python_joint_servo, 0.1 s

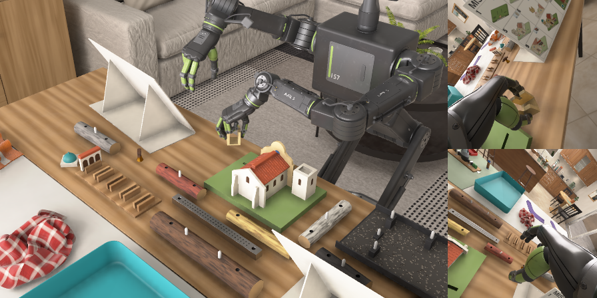R joints 116 36 -84 81 80 -87 45, 603 -185 1100, 1 -1 -100, 100 -1 1, 77, tips 15 1 124, 24 93 125, 6 93 125, -10 40 66, -21 39 59. L joints 82 -7 -88 88 50 -70 55, 436 -219 825, 0 0 -100, -71 70 0, 38, tips 15 -19 124, 24 -73 125, 7 -73 125, -9 -40 60, -21 -40 55. Torso joints 302. Base. Camera 1523 765 1789, -60 -56 -57, -69 73 0
right.servo_j([2.029, 0.623, -1.468, 1.411, 1.392, -1.524, 0.783])
right.gripper.move(0.077)
right.move_thumb(0.015, 0.001, 0.124)
right.move_index(0.024, 0.093, 0.125)
right.move_middle(0.006, 0.093, 0.125)
right.move_ring(-0.010, 0.040, 0.066)
right.move_little(-0.021, 0.039, 0.059)
left.servo_j([1.425, -0.127, -1.533, 1.531, 0.881, -1.222, 0.955])
left.gripper.move(0.038)
left.move_thumb(0.015, -0.019, 0.124)
left.move_index(0.024, -0.073, 0.125)
left.move_middle(0.007, -0.073, 0.125)
left.move_ring(-0.009, -0.040, 0.060)
left.move_little(-0.021, -0.040, 0.055)
torso.move(0.302)
base.move(0.000, 0.000, 0.000)

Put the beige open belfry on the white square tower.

right.servo_j([2.029, 0.623, -1.468, 1.409, 1.393, -1.525, 0.781])
right.move_index(0.024, 0.094, 0.125)
right.move_middle(0.006, 0.094, 0.125)
right.move_ring(-0.010, 0.040, 0.065)
right.move_little(-0.021, 0.039, 0.060)
left.servo_j([1.460, -0.128, -1.527, 1.533, 0.917, -1.227, 0.955])
left.gripper.move(0.024)
left.move_thumb(0.017, -0.043, 0.118)
left.move_index(0.023, -0.060, 0.123)
left.move_middle(0.006, -0.061, 0.121)
left.move_ring(-0.009, -0.040, 0.057)
left.move_little(-0.021, -0.040, 0.053)
